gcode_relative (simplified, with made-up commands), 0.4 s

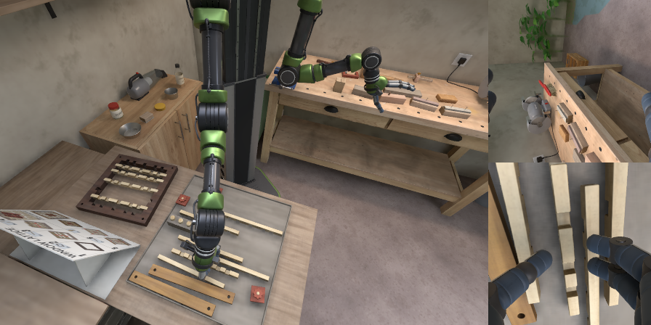R 567 -490 55, -10 11 -99, -65 75 15, 30, tips 0 -24 146, 12 23 146, -12 23 147. L 402 521 317, 66 62 -42, -31 -28 -91, 126, tips 0 75 145, 12 -74 147, -12 -74 147. Base. Camera 835 -545 882, -56 35 -75, 49 87 4

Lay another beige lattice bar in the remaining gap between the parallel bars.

T1 G91 G1 X0.2 Y0.1 Z-0.6 A-0.3 B-0.2 C0.0 S29.8
T2 G91 G1 X0.3 Y0.1 Z-0.2
